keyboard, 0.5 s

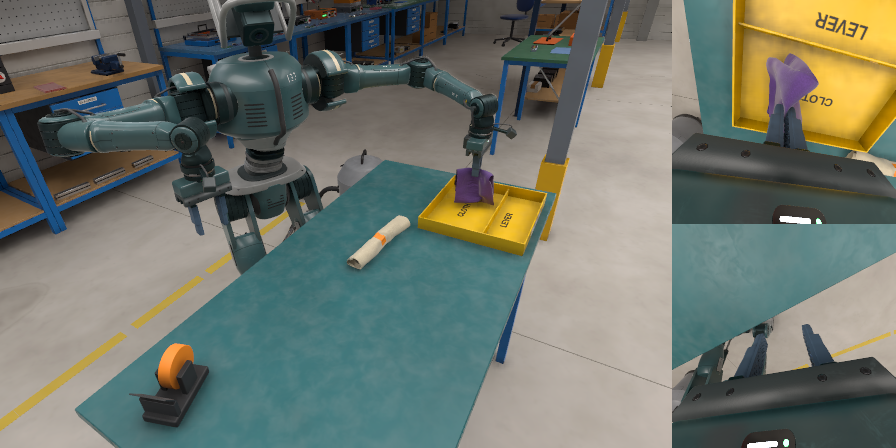R -306 490 803, 0 100 -1, -74 -1 -68, 50. L 412 581 1200, 2 100 2, -54 3 -84, 4. Base. Camera 693, -3 53 85, 100 5 0

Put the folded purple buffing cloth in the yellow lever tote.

L> a40 f44 s61 i7 l4
